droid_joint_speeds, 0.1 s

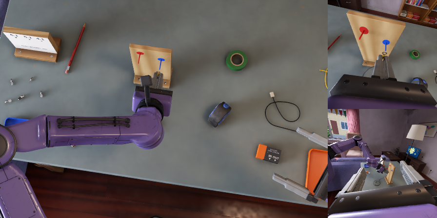R joints 142 81 58 120 10 -52 109, 435 -145 431, 18 98 -7, 93 -15 32, 94. L joints 116 48 58 121 19 81 75, 584 189 165, 79 13 -60, 16 -99 0, 4. Torso joints 697. Camera 228 50 1354, 23 8 -97, 31 -95 0

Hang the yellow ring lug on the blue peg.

[0.00, 0.00, 0.00, 0.00, 0.00, 0.00, 0.00, 0.00, -0.02, -0.03, 0.01, -0.05, 0.02, -0.02, 0.00, 1.00, 0.000]
